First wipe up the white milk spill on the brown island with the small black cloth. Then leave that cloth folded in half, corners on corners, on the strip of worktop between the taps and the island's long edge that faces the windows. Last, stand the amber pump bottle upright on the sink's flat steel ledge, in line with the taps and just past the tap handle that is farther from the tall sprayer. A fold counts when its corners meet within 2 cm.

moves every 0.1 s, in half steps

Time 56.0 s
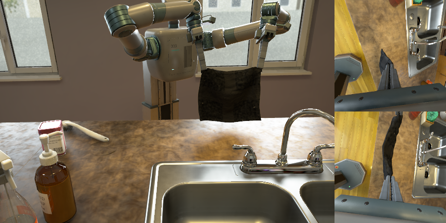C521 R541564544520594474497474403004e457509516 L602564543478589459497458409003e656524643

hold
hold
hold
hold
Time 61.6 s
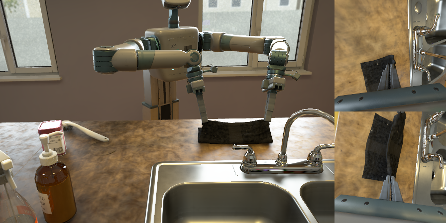C521 R538612509520594474497474404004e441543510 L602612506479589459497457410003e642550614

R496542576 L505540571
R498540572e527518496 L506540567
R498540566 L505540560
R498538555 L506540552
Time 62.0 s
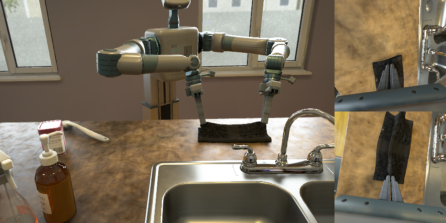C521 R538619520520594474497474404004e444546510 L603619516478589459497457410003e648553622

R498538544 L503538542
R498534533 L503534531
R498530527 L501528524
R497522520 L502522518
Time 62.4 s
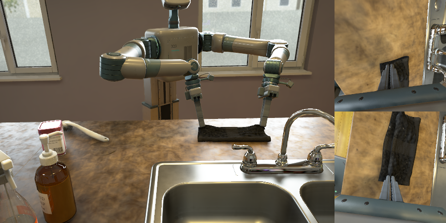C521 R538625525520594474497474403004e447550509 L604625521478589459497458409003e651556627

R499514515 L499516513
R499508508 L499508508
hold
hold
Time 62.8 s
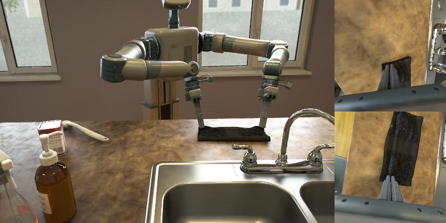C521 R538627526520594474497474403004e447551509 L604626522478589459497458409003e651558628

hold
hold
R500498504
R500498506 L500498500
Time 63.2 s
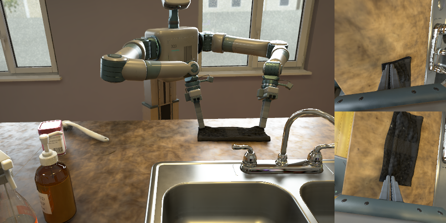C521 R538627526520594474497474403004e448551509 L604626522478589459497458409003e651558628

L499496497
R499498508500500500505 L500496496500500500510
R501498509 L498496495500500500506
R501496509500500500513 L498496495500500500508
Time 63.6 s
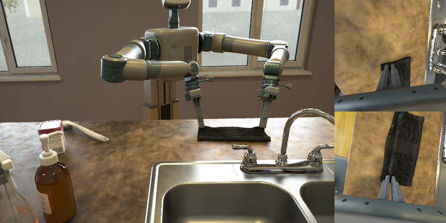C521 R538627527520594474497474403021e448552509 L604626521478589460497458409008e651558627

hold
hold
hold
R499496504500500500513 L501496503498500499512
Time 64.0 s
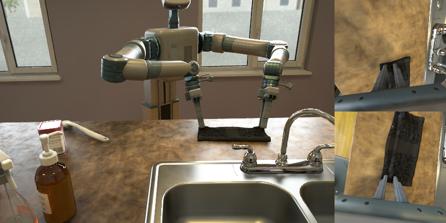C521 R538626527520594474497474403034e448551509 L604626520478589460497458409033e651558626

hold
R499492504500500500506 L500492504500500500507
R498480506 L501482509
R495466509 L504468512
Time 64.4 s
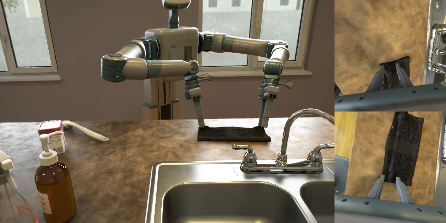C521 R538625527520595474497474403040e448551509 L604625521478589459497458409040e651557627

R487446510502500501500e489466502 L509448514e503492503
R479428511504500500500e479456505 L516430515e510460508
R467410507508500501500e454444508 L522412509502500501500
R456400502511500500500e437446514 L530398501504500500500
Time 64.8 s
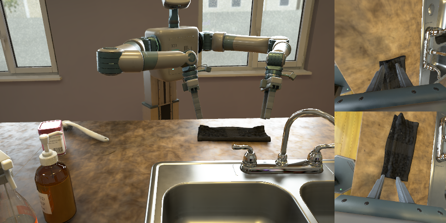C521 R534614528520595477497477403040e444544510 L607614522478589460497458409040e652552629

R451398498513500499500e426450519 L532396495506500500500
R449404498515500499500 L529400492506500500500
R458424497513500501500 L524420492506500500500
R470446499510500502500 L517444494
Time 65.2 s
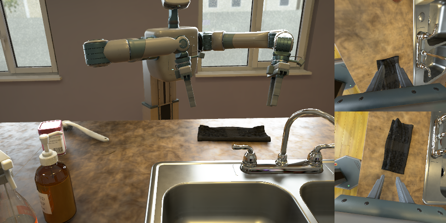C521 R527599528521596484497484401040e433537513 L612599520478590463497462408040e651543628

R485468501 L511468498
hold
hold
R499498504500500500500
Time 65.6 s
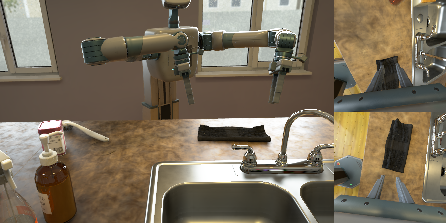C521 R526597527520597486497486401040e430536514 L613596520478591464497462407040e651541627

R499498504
hold
R501502503500500500496 L497502503503500499496
R506510502502502501500 L497508503505500498500
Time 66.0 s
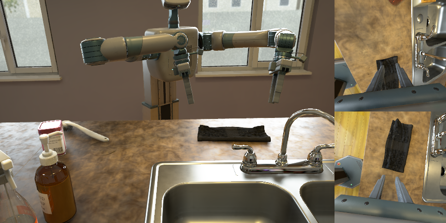C521 R525597527520597486497486401036e430536514 L613597520478591464497463407036e651541627

R515524501505502504500 L490522503512502496500
R523540500508504507500 L485540505520502493500
R535556498510504508500 L478558507528502489500
R541572499513504511500 L472574506535502486500
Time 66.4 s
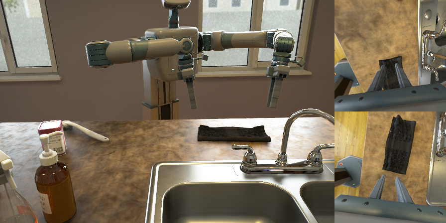C521 R529604527516598490496491401036e435538512 L610603520482595475495474404036e647541621

R546578498515504512500e569532482 L469580507538502485500
R543580500515506512500e570534484 L469580507538502485500
R539576500512506509500e556536487 L474574507533502487500
R529568503509504505500e546534492 L480566507525500490500
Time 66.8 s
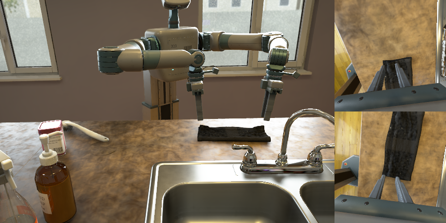C521 R536617526510599498493498400036e446543509 L606616521489599495492494400036e636544608

R520558503505502504500 L486556508516500493500
R511550504 L493548506
R505542504 L498542506
R501536503 L500538504
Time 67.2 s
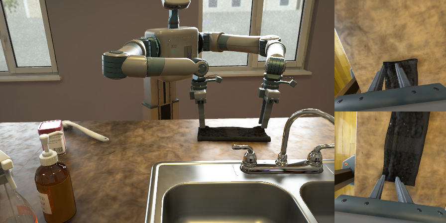C521 R538625526508600499493500400036e450548509 L604625521491600500493500400036e632548604

R501530503 L499530504500500500500
R499522502 L499520502
R499512502 L499512502
hold
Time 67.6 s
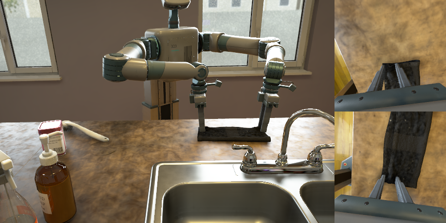C521 R538629526509600499493500400036e450550509 L604628521491600500493500400036e631550603

hold
hold
R501498503500500500487 L500498504500500500490
L500498504500500500490
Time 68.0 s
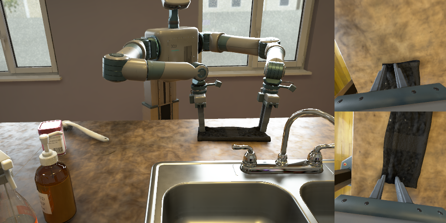C521 R538629526509600499493500400023e450551509 L604629521491600500493500400026e631550603

L500498504500500500497
hold
hold
hold
R500498504500500500490 L501498503500500500490
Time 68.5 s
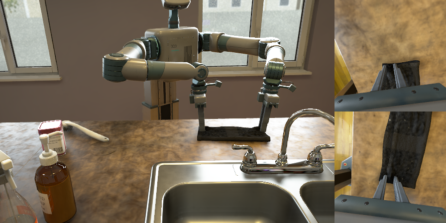C521 R538629526509600499493500400023e450551509 L604629521491600500493500400013e631551603

R500498504500500500490 L501498503500500500490
R500498504500500500490 L499498502500500500497
hold
R499498502500500500497
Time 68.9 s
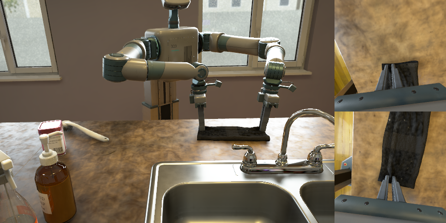C521 R538629526509600499493500400007e450551509 L604629521491600501493500400010e631551603

L500498504
R499498502500500500504
hold
R500498504500500500494 L500498504500500500495
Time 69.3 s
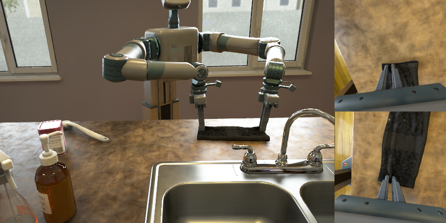C521 R538629526509600500493500400011e450551509 L604629521491600501493500400010e631551603

R500498504500500500494 L500498504500500500495
hold
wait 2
R501498503500500500490 L501496503500500500490
hold
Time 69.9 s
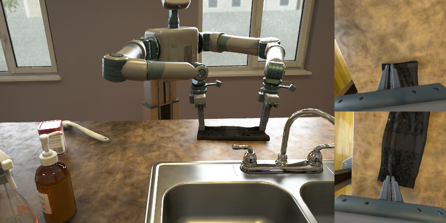C521 R538629526509600500493500400004e450551509 L604629521491600501492500400004e631551603

hold
hold
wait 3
R500494504 L500496504
R500492506 L500494506
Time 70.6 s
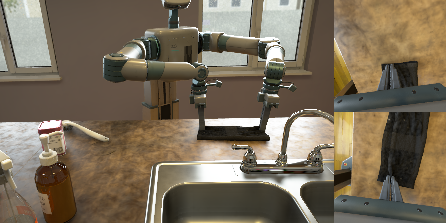C521 R538629526509600500492501400004e450551509 L604628521491600501492500400004e631550603

R500488511 L499490508
R499488515 L500488511
R499488519 L501486513
R500488523 L501488515
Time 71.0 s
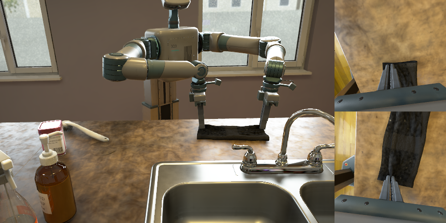C521 R538627528509600500492501400004e450550509 L604627522491600501492500400004e632550604

R501492526 L502494518
R501498526 L502498516
R500504522 L503504514
R500506517 L502506511
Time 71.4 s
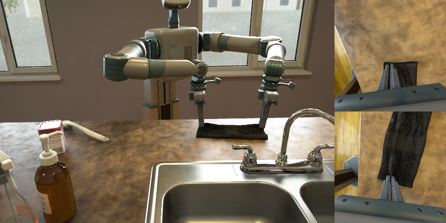C521 R538627531509600500492500400004e451550509 L605627524491600501492500400004e634549606

R499508513 L501508509
L500506506
R500504506
hold
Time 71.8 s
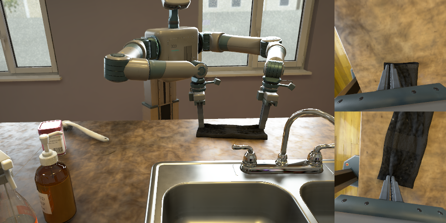C521 R538628532509600500492501400004e451551509 L605628525491600501492500400004e634550606

hold
hold
R499492502 L499492502
R500486500 L499486497
R500472496498502499500 L497474490498502499500
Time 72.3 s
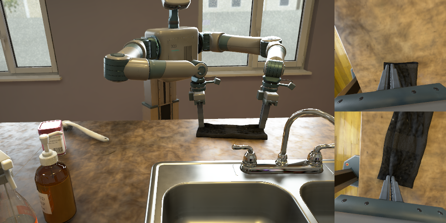C521 R538627532509600500492501400004e451551509 L605627524491600501492500400004e634550606

R499462491500504500500 L496462483498504499500
R499454491500506500500 L495454481500506500500
R499448491502506501500 L495448481
R498446495504506501500 L496446483504506500500
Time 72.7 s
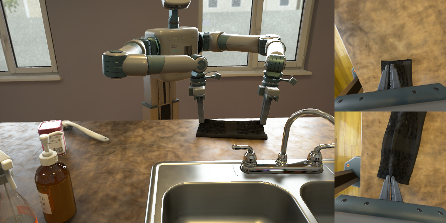C521 R538620530509600500490501401004e450547509 L604620521491600501490501401004e631546603

R498448499506506500500e493470502 L497448486507506498500
R500456504509506499500e491480501 L499456491510508497500
R502470511511508498500e497488501 L501468498511508498500
R504488519513508499500 L503488510513508499500
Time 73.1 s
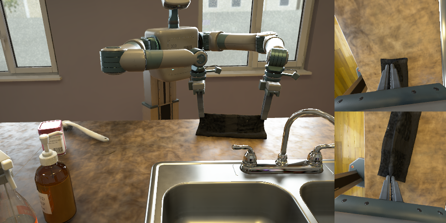C521 R537614531509599505486506401004e448544509 L604614519492599507486506401004e626543599

R505506526516508498500 L504506519514506497500
R506520530516506498500 L506522524516506498500
R506528530516506498500 L506528524514506497500
R503532525514506497500 L504532523514506497500
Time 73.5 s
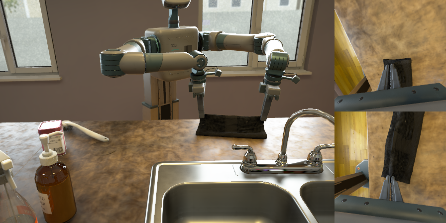C521 R538617535511599513483514403004e448546509 L604617522494599515483514402004e622544596

R504534519514504497500 L505534519514504497500
R502534516511504498500 L504534519511504498500
R502532511510502497500 L502532516511502498500
R502526511507502498500 L504526512
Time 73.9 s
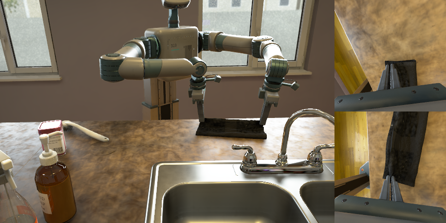C521 R539623536513597518481521404004e447551509 L605623524495598522481520404004e619547594

R501518509507500498500 L503518510507500498500
R502510507 L502510507
hold
hold
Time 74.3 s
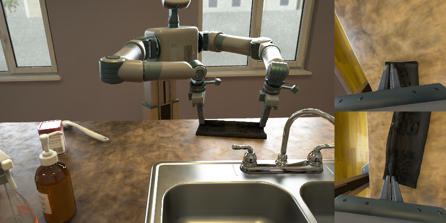C521 R539625537513597521482523404004e447553509 L605625524496597524482523404004e618549593

hold
hold
hold
L500498506
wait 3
R500498504500500500540
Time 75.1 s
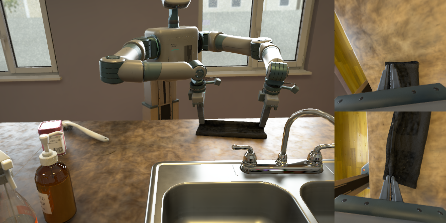C521 R539625537513597521482523404004e447553509 L605625525496597524482523404004e618549593

R500498504500500500540
R500498504500500500540
R500498504500500500520
hold
